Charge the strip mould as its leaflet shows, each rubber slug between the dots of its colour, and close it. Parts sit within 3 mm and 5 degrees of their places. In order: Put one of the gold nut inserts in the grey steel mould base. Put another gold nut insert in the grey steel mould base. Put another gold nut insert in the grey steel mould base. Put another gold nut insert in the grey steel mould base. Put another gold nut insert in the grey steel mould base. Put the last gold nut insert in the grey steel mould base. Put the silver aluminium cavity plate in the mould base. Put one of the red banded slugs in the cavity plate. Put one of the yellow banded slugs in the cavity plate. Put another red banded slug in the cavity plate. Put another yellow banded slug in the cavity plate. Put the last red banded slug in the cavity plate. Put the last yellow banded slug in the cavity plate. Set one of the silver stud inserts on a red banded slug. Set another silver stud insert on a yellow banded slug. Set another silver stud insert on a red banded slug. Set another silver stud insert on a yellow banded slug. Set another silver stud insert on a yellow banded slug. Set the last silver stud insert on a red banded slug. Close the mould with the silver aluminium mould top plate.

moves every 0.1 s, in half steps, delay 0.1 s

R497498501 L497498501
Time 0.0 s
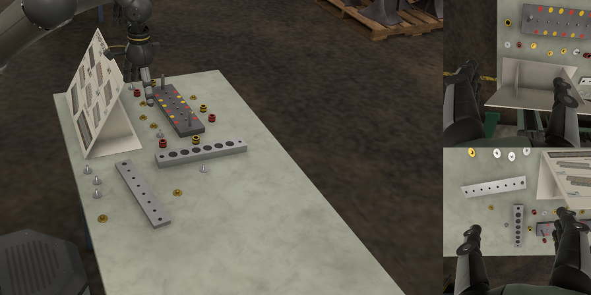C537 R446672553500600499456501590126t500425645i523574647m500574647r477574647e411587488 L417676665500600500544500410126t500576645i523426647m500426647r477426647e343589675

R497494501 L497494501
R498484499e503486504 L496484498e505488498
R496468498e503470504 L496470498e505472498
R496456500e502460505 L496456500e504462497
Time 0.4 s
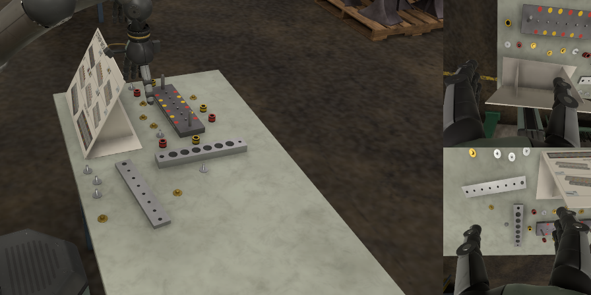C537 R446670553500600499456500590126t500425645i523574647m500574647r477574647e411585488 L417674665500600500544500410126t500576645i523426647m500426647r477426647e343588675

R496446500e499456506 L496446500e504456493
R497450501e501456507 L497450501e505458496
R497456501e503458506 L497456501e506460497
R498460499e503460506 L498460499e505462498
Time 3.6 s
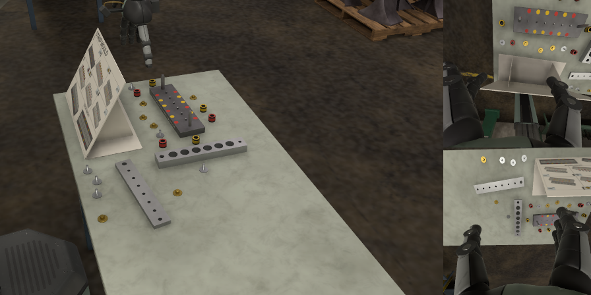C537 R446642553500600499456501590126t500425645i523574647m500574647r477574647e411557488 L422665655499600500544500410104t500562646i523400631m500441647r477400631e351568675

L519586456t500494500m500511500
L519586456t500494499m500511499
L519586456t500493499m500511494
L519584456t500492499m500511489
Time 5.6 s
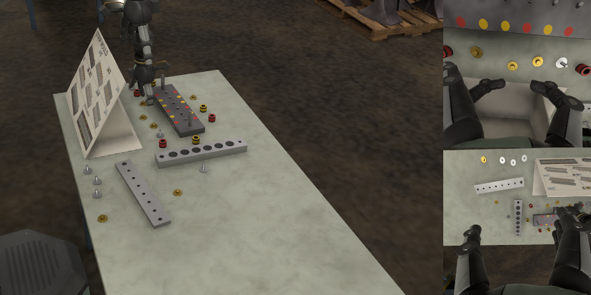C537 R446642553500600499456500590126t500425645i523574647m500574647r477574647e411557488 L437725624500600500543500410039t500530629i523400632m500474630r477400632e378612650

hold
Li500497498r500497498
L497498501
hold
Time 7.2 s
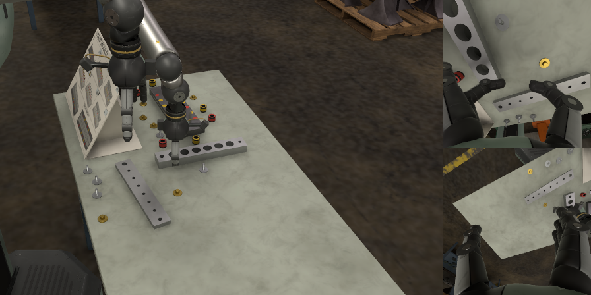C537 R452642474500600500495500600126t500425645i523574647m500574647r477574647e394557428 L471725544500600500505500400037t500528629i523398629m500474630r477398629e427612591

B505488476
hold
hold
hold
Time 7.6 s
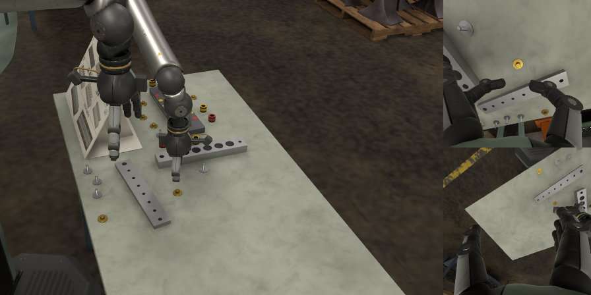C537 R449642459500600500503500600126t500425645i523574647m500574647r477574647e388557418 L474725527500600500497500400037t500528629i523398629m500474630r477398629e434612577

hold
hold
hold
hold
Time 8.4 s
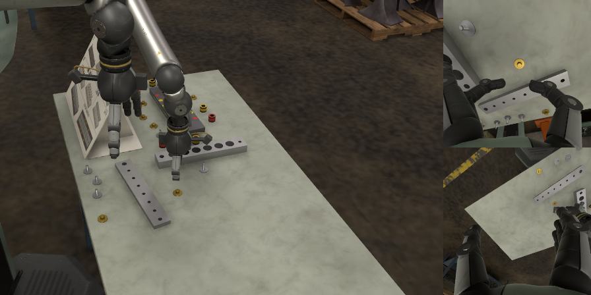C537 R449642460500600500502501600126t500425645i523574647m500574647r477574647e388557418 L473725528500600500497500400037t500528629i523398629m500474630r477398629e434612577

hold
hold
hold
hold
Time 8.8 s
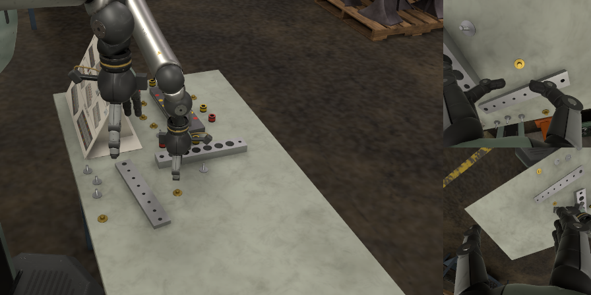C537 R449642460500600500502500600126t500425645i523574647m500574647r477574647e389557418 L474725527500600500497500400037t500528629i523398629m500474630r477398629e434612577

L497522501
L496548498
L496564495e490564476
L497568496e487572477
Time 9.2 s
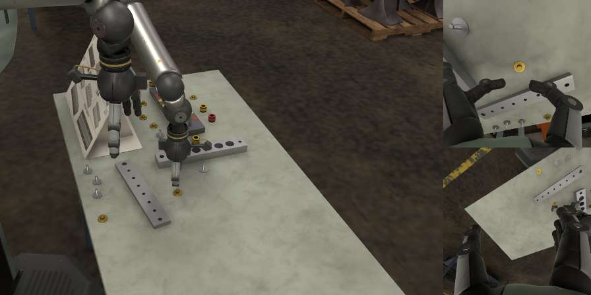C537 R449642460500600499502501600126t500425645i523574647m500574647r477574647e389557418 L473732527500600500497500400037t500528629i523397629m500474630r477397629e433616575

L496562498e484564475
L497550501e484554478
R496498503 L496532503e488536484
L495520502
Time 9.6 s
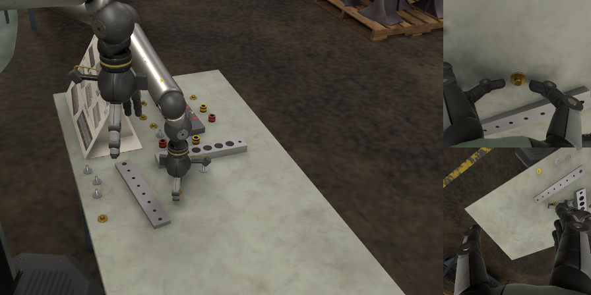C537 R449642460500600500502500600126t500425645i523574647m500574647r477574647e389557418 L473745526500600500497500400037t500528629i523397629m500474630r477397629e430629571

hold
hold
hold
Lt500499500m500501501
Lt500495500m500505501
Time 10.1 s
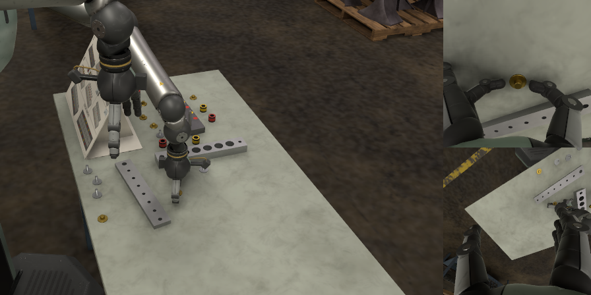C537 R449642460500600500502500600126t500425645i523574647m500574647r477574647e389557418 L473746526500600500497500400037t500528629i523397629m500474630r477397629e429632570

L496500503t500492500m500508501
Lt500489500m500510500
Lt500490500m500510500
Lt500498500m500500501
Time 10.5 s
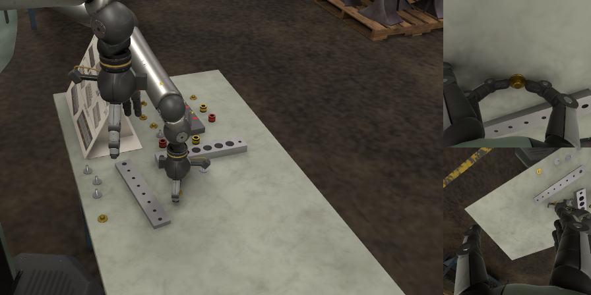C537 R449642460500600500502500600126t500425645i523574647m500574647r477574647e389557418 L473746526500600500497500400023t500521629i523397629m500481630r477397629e429631570

Lt500503499i500502501m500503498r500502501
Lt500502498i500506505m500506497r500506505
Li500506505r500506505
Lt500498499i500506505m500506499r500506505
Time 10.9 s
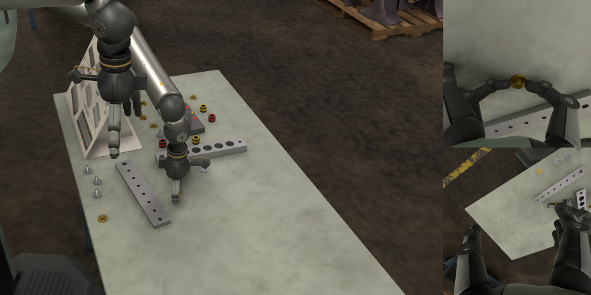C537 R449642460500600500502500600126t500425645i523574647m500574647r477574647e389557418 L473746526500600500497500400023t500523628i523400631m500483630r477400631e429631570

L497500501i500506505r500506505
Lt500496499i500506505r500506505
Li500506505r500506505
Lt500495498i500506505r500506505
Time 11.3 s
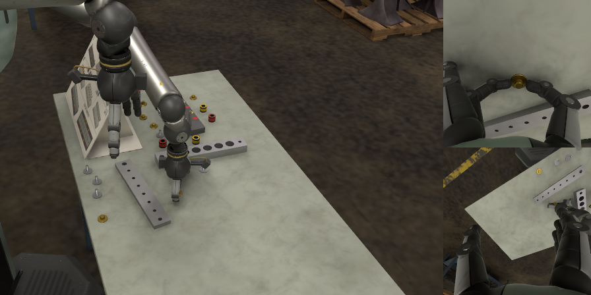C537 R449642460500600500502500600126t500425645i523574647m500574647r477574647e389557418 L473746526500600501497501400022t500523629i523402633m500483630r477402633e429631570

L497500501m500505498
L496492503
L496480503
L496458503
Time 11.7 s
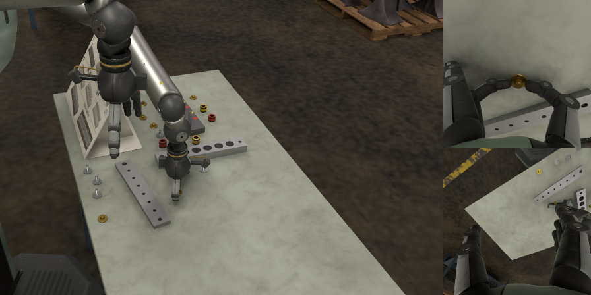C537 R449642460500600500502500600126t500425645i523574647m500574647r477574647e389557418 L473745526500600501497501400022t500522629i523406636m500483631r477406636e429631570

L498440508498498499500
L496436529498484499500
L491442552499472502500
L491454563499464502500
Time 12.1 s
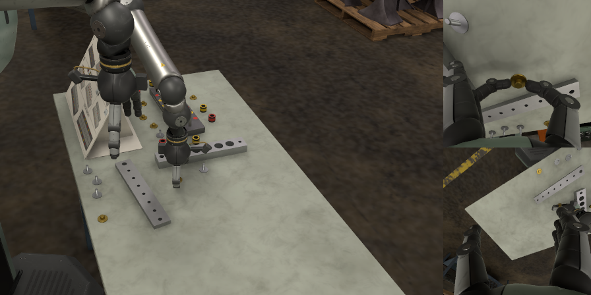C537 R449642459500600500502500600126t500425645i523574647m500574647r477574647e389557418 L473733530501600500505500400022t500522629i523408638m500483631r477408638e433623578

L492466566499462502500
L492472566500462500500
L490470565500462500500
L491470563499464502500
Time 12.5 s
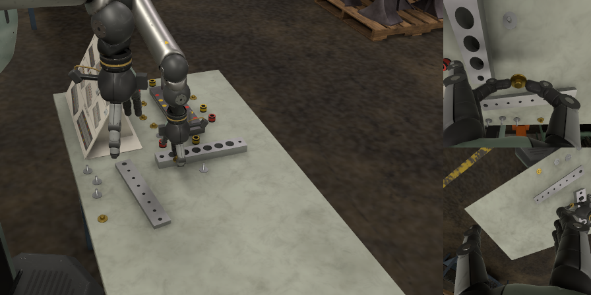C537 R449642460500600500502500600126t500425645i523574647m500574647r477574647e388557418 L472726544501600500533499406022t500522629i523408638m500483631r477408638e434618595

L491472563501464503500
L492472566502462501500
L492472566500462500500
L493474564500462500500
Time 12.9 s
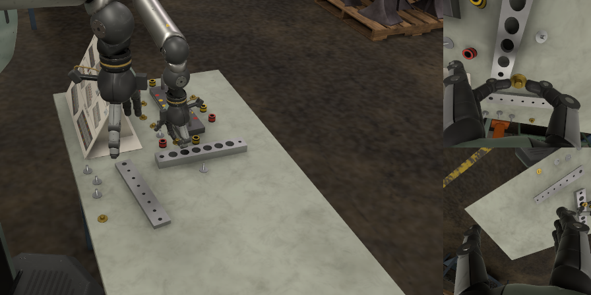C537 R449642460500600500502500600126t500425645i523574647m500574647r477574647e388557417 L470721556500600500556500417022t500522629i523408638m500483631r477408638e432615610

L494476567500462500500
L496484568500462500500
L497494569500462500500
L501500571499462502500
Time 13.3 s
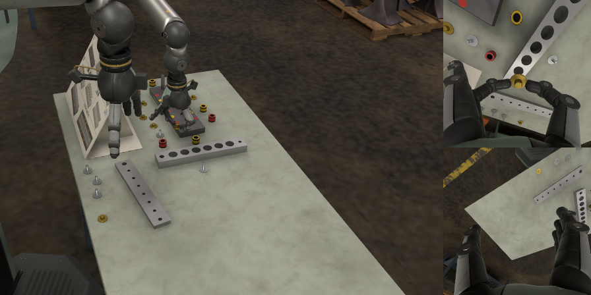C537 R449642460500600500502500600126t500425645i523574647m500574647r477574647e388557418 L470716571501600500577499436022t500522629i523408638m500483631r477408638e428613623

L504502570499464502500
L504504570500464500500
L504506570502462501500
L504504570502462501500
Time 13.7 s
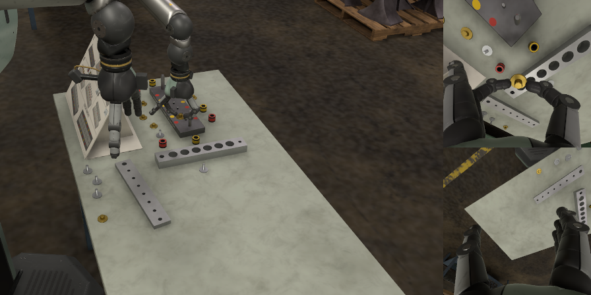C537 R449642460500600500502501600126t500425645i523574647m500574647r477574647e388557418 L471717588500600500593500464022t500522629i523408638m500483631r477408638e423615633

L504504570501462498500
L503504572501462498500
L504504570500462500500
L504504570500464500500e484500521
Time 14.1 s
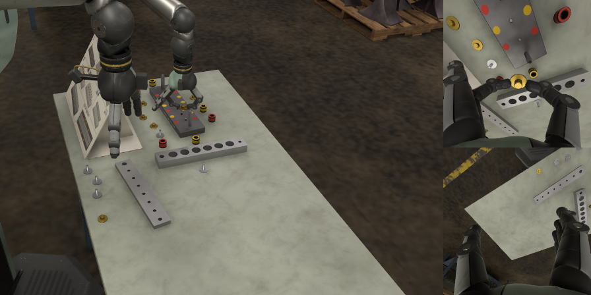C537 R449642460500600499502501600126t500425645i523574647m500574647r477574647e388557418 L472718603500600500600500493022t500522629i523408638m500483631r477408638e418616641

L505510568500464500500
L504532552500472500500t500497499i500501501m500506497r500501501
L499556536500480500500
L500558518501490498500
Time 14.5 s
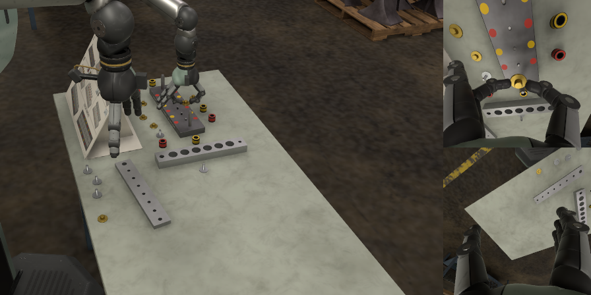C537 R449642460500600499502501600126t500425645i523574647m500574647r477574647e388557418 L473722615500600500599500515022t500522629i523408638m500483631r477408638e414618645

L500548504
L499532497
L496522498
L496510500
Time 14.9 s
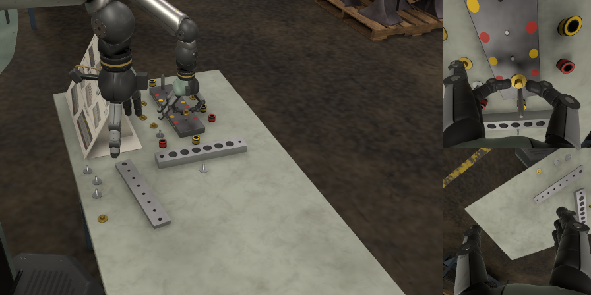C537 R449642460500600499502501600126t500425645i523574647m500574647r477574647e388557418 L473733618500600500598500519022t500523629i523409639m500483631r477409639e415623643

hold
hold
L498498499
hold
hold
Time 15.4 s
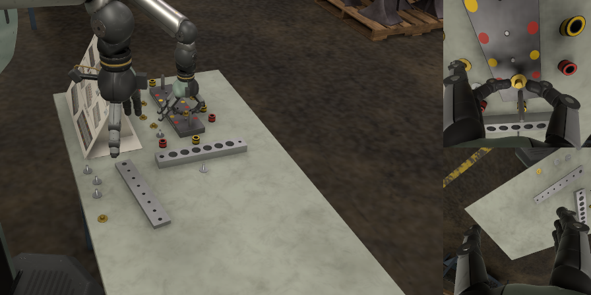C537 R449642460500600499502501600126t500425645i523574647m500574647r477574647e388557418 L473734618500600500598500519022t500523629i523409639m500483631r477409639e415624643

L497498496
L498498495
hold
hold
hold
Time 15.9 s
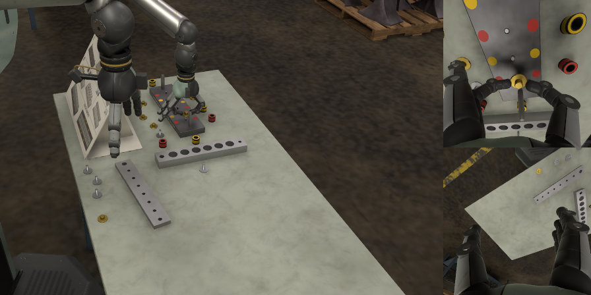C537 R449642460500600499502501600126t500425645i523574647m500574647r477574647e388557418 L473735617500600500598500519022t500523629i523409639m500483631r477409639e415624643

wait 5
L495504497
L494510494
L496512495
L499508497
L498506499
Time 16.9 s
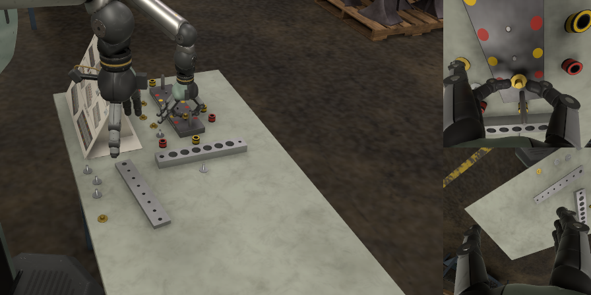C537 R449642460500600499502501600126t500425645i523574647m500574647r477574647e388557418 L473737616500600500598500519022t500523629i523409639m500483631r477409639e415626642

L497508501
L497510501
L497510501
hold
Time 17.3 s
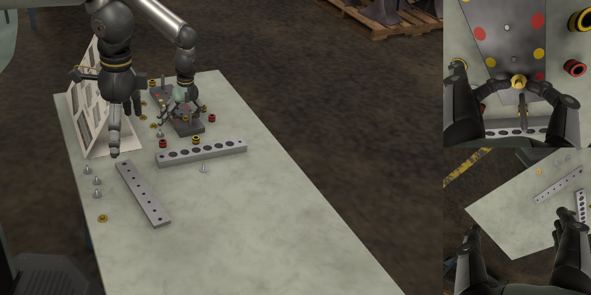C537 R449642460500600499502501600126t500425645i523574647m500574647r477574647e388557418 L473739616500600500598500519022t500523629i523409639m500483631r477409639e416627641

hold
hold
hold
Lt500497499m500504498
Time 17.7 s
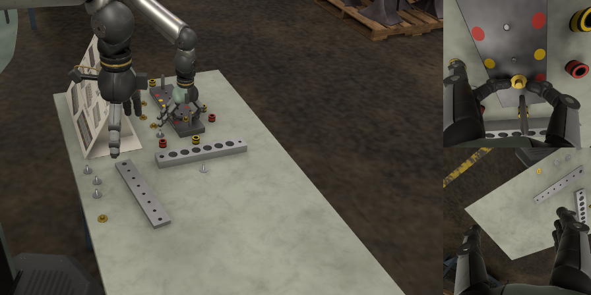C537 R449642460500600499502501600126t500425645i523574647m500574647r477574647e388557418 L473740616500600500598500519022t500523629i523409639m500483630r477409639e416627641

L497496501t500499500m500501500
Lt500501500m500499500
hold
Lt500502500m500498500
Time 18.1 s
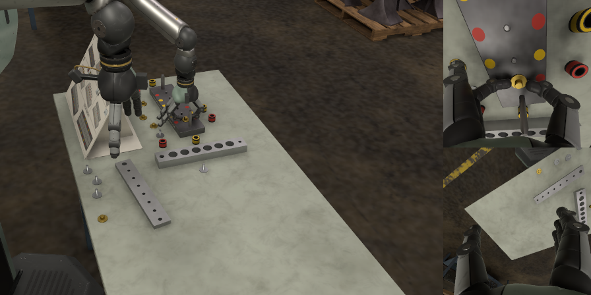C537 R449642460500600499502501600126t500425645i523574647m500574647r477574647e388557418 L473739616500600501598500519022t500523629i523409639m500483631r477409639e416627641

L496494498t500504500i500494496m500494500r500495496
L498478499t500507500i500493495m500491500r500493495
L499458497t500504500i500495496r500493494
L496432491i500496496r500493494
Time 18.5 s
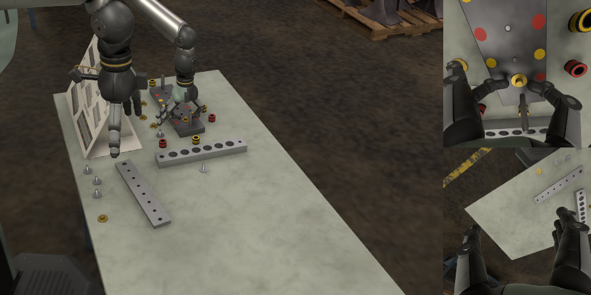C537 R449642460500600499502501600126t500425645i523574647m500574647r477574647e388557418 L473738616500600500598500519031t500526629i523405636m500478631r477405636e415626642

L489416478i500494495
L476430451r500496497e503464504
L463458421499500502500
L459482403i500499499r500499499
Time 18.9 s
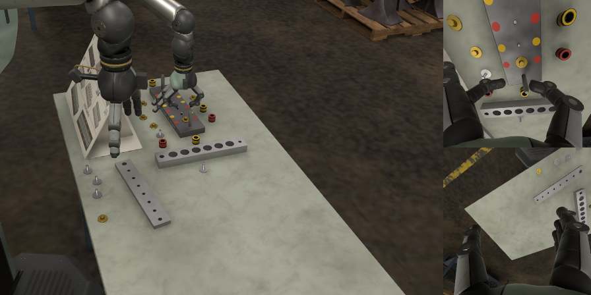C537 R449642460500600499502501600126t500425645i523574647m500574647r477574647e388557418 L471723611501600500598499519037t500529629i523399630m500474631r477398630e414619645

L456498400
L457504398
L456504400i500498498
L454504399
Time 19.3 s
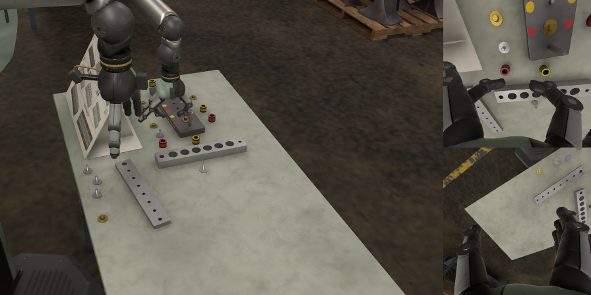C537 R449642460500600499502501600126t500425645i523574647m500574647r477574647e389557418 L462721589500600500598500519038t500529629i523399631m500474631r477398629e418620640

L456502400e532512444
L454502399e537496434
L455502401e537494427
L456502400e532504422
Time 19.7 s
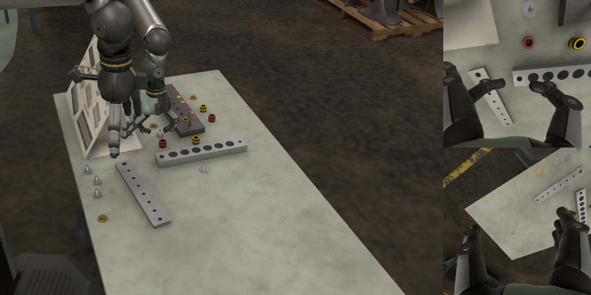C537 R449642460500600499502501600126t500425645i523574647m500574647r477574647e389557418 L453722570500600500598500519038t500529629i523399631m500474631r477398629e425621628

L455506401e527514419
L455508401e525506414
L457510402e523498406
L457512402e516506406
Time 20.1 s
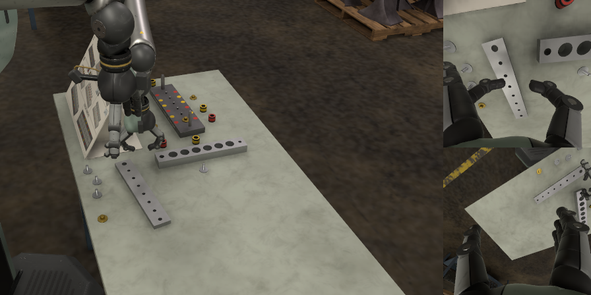C537 R449642460500600499502501600126t500425645i523574647m500574647r477574647e389557418 L444723548500600500598500519038t500529629i523399631m500474631r477398629e431622610

L454516403e508520404
L454518403
L454520403
L454520403
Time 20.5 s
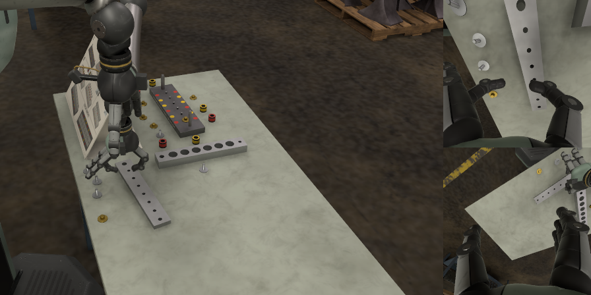C537 R449642460500600499502501600126t500425645i523574647m500574647r477574647e389557418 L434727523500600500598500519038t500529629i523399631m500474631r477398629e433626589

L457518407
L464516422
L469514438
L480514460
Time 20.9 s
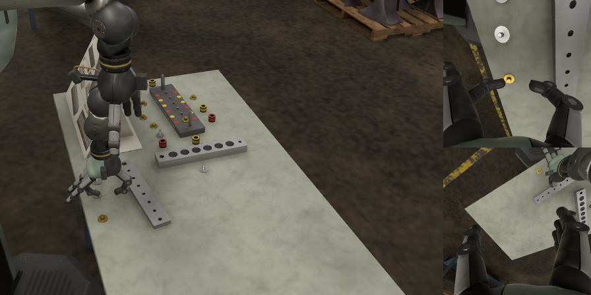C537 R449642459500600500502500600126t500425645i523574647m500574647r477574647e389557418 L425732503500600500598500519038t500529629i523399631m500474631r477397629e429631569

L490514476
L496514486
L498510495
L498506499
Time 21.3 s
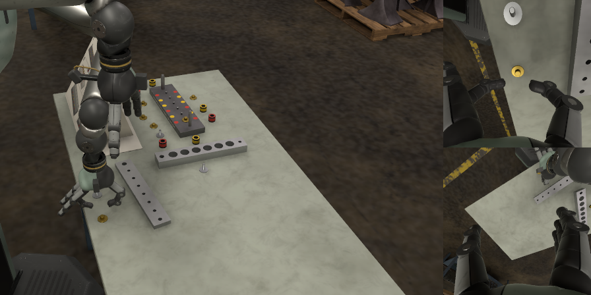C537 R449642460500600500502501600126t500425645i523574647m500574647r477574647e389557418 L422735496500600500598500519038t500529629i523399631m500474631r477397629e426634562

hold
hold
hold
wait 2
L497498505
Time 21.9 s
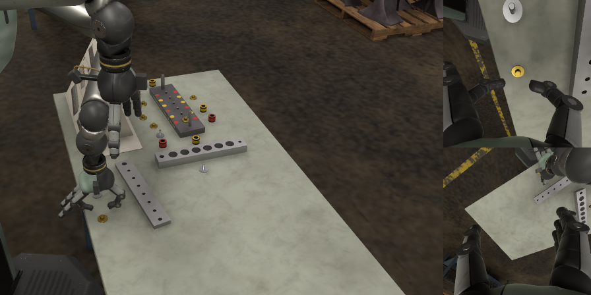C537 R449642460500600500502500600126t500425645i523574647m500574647r477574647e389557418 L422736496500600500598500519038t500529629i523399631m500474631r477397629e426634562

hold
L498498504
hold
hold
L500518500
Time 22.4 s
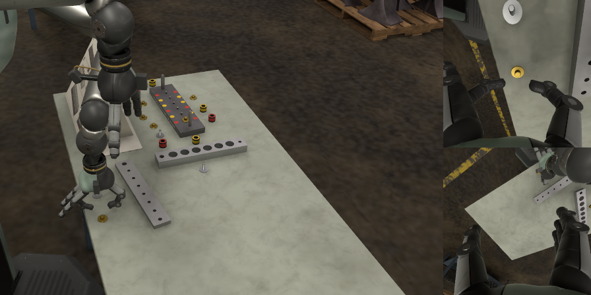C537 R449642460500600500502500600126t500425645i523574647m500574647r477574647e389557418 L422736496500600500598500519038t500529629i523399631m500474631r477397629e426634562

L500536500
L500540500
L500534500
L496526503
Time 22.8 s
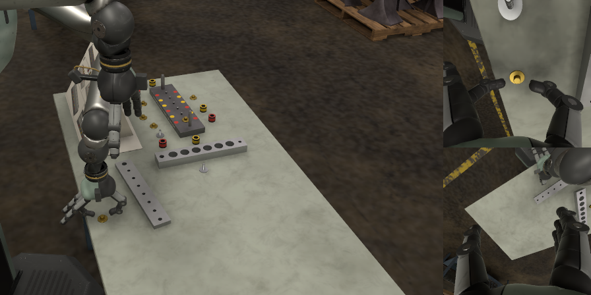C537 R449642460500600500502500600126t500425645i523574647m500574647r477574647e389557418 L423743496500600500598500519038t500529629i523399631m500474631r477397629e425638561

L496516503499500502500
hold
hold
hold
Lt500498500i500498498m500501500
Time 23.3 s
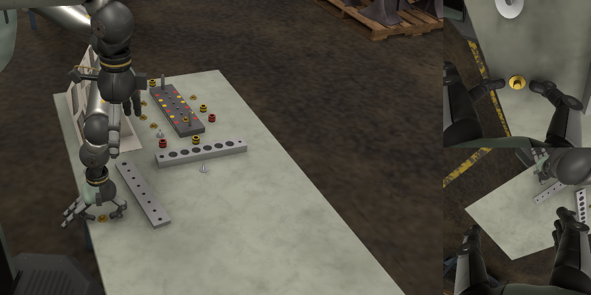C537 R449642460500600500502500600126t500425645i523574647m500574647r477574647e389557418 L423746496499600500598501519037t500528629i523399631m500474630r477397629e424640561

L499500502t500495500m500505500
Lt500492500m500508500
L496498503t500489500m500511500
Lt500491500m500510500
Lt500498500m500501500
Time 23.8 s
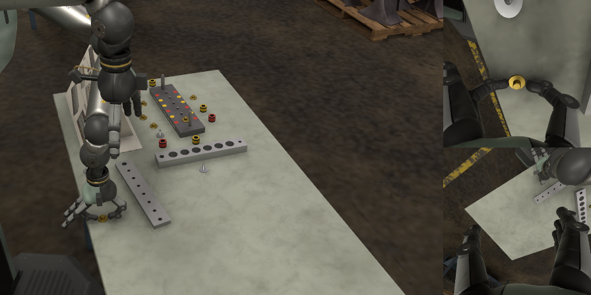C537 R449642460500600500502500600126t500425645i523574647m500574647r477574647e389557418 L423746496499600500598501519024t500522629i523400631m500481630r477397629e424640561

Lt500503499i500499499m500503498r500502501
Lt500502497i500502502m500506496r500506505
Lt500501498i500505504m500505497r500506505
Lt500497499i500506504m500505499r500506505
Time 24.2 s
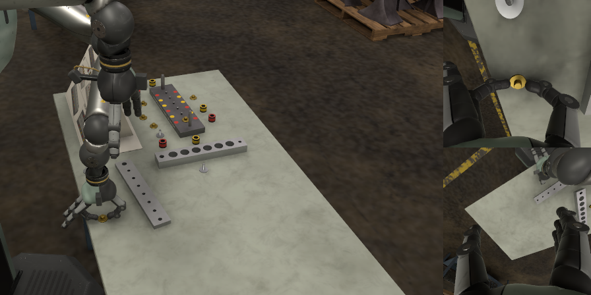C537 R449642460500600500502500600126t500425645i523574647m500574647r477574647e389557418 L423746496499600500598501519023t500522629i523400632m500482630r477399630e424640561

Lt500496499i500505504r500506505
Li500506504r500507505
Li500506504r500507504
Li500504502r500506504
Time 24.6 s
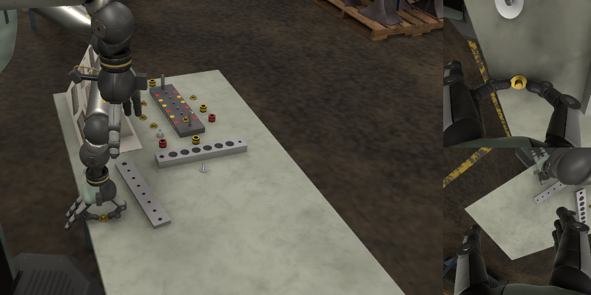C537 R449642460500600500502500600126t500425645i523574647m500574647r477574647e389557418 L423746496499600500598501519023t500523629i523407637m500483630r477407637e424640561

Li500504502r500506504
L499492502i500504502r500506503
L498480504i500505503r500503501
L500464509t500496499i500504502m500506498r500502501
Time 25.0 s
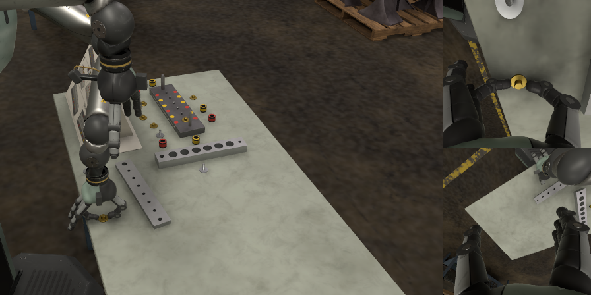C537 R449642460500600500502500600126t500425645i523574647m500574647r477574647e389557418 L423746496499600500598501519023t500523629i523413641m500483631r477415642e424640561

L502454517
L509444539500502500500e525460538
L515440562500504500500
L519446580500506500500
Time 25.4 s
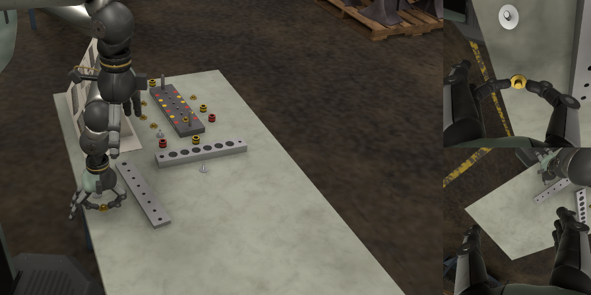C537 R449642459500600500502500600126t500425645i523574647m500574647r477574647e389557418 L424736500499600500598501519022t500523629i523417643m500483631r477417643e428634566

L521456588500506500500
L520462590500506500500
L520468590500506500500
L522470591502506501500e505464584
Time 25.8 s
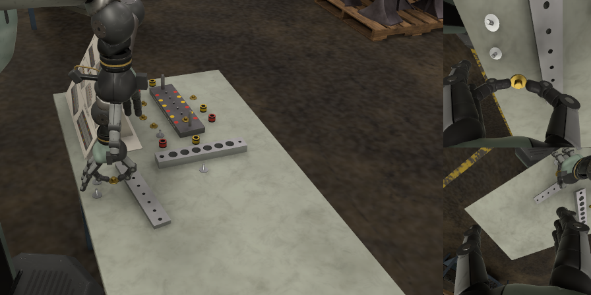C537 R449642460500600500502500600126t500425645i523574647m500574647r477574647e389557418 L428726518500600499599500514022t500523629i523417643m500483631r477417643e433626585

L521470588502506501500e503448572
L516474572500506500500e499450561
L511482551e497468544
L506490528e498488521
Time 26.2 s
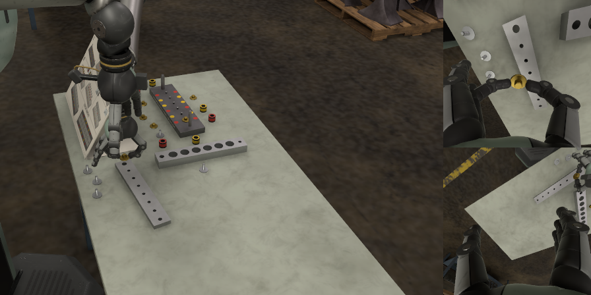C537 R449642460500600500502500600126t500425645i523574647m500574647r477574647e389557418 L433720536500600500600500510022t500523629i523417643m500483631r477417643e433617602

hold
L497500501502500501500
hold
hold
